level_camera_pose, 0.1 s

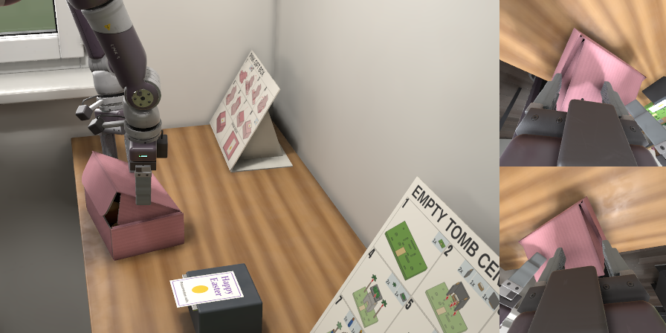R -201 683 1225, -7 99 16, 11 16 -98, 72. L -265 706 1365, 11 97 -22, 70 -23 -68, 77. Base. Camera 1673, 1 46 89, 100 -1 0
R450671556493599516511516402072 L434677591511597478570477432077 B500500500

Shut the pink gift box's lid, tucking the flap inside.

R447662556499600504518505402056 L433677592511597478570477432077
